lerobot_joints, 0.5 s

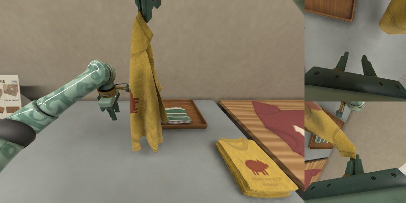R joints 139 5 -68 88 123 -140 -6, 492 15 1341, 84 -1 -54, 38 72 58, 3. L joints 87 31 -59 92 128 -142 19, 563 177 978, 10 0 -100, -100 0 -10, 41. Torso joints 254. Base. Head 0 34. Camera 191 0 1307, 82 0 -57, 0 -100 0
{"right_j1.pos": 138.7, "right_j2.pos": 5.3, "right_j3.pos": -67.7, "right_j4.pos": 88.4, "right_j5.pos": 122.6, "right_j6.pos": -140.2, "right_j7.pos": -6.2, "right_grip.pos": 3, "left_j1.pos": 87.2, "left_j2.pos": 31.1, "left_j3.pos": -59.2, "left_j4.pos": 92.1, "left_j5.pos": 128.2, "left_j6.pos": -141.7, "left_j7.pos": 18.7, "left_grip.pos": 37, "t1.pos": 254.2, "forward.pos": 0.0, "left.pos": 0.0, "turn_left.pos": 0.0, "pan.pos": 0.0, "tilt.pos": 34.4}

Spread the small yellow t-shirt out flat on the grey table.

{"right_j1.pos": 138.6, "right_j2.pos": 5.3, "right_j3.pos": -67.7, "right_j4.pos": 88.5, "right_j5.pos": 122.5, "right_j6.pos": -140.2, "right_j7.pos": -6.3, "right_grip.pos": 1, "left_j1.pos": 87.2, "left_j2.pos": 31.0, "left_j3.pos": -59.2, "left_j4.pos": 92.1, "left_j5.pos": 128.2, "left_j6.pos": -141.7, "left_j7.pos": 18.7, "left_grip.pos": 37, "t1.pos": 254.3, "forward.pos": -0.7, "left.pos": 129.3, "turn_left.pos": 0.1, "pan.pos": 0.0, "tilt.pos": 34.4}
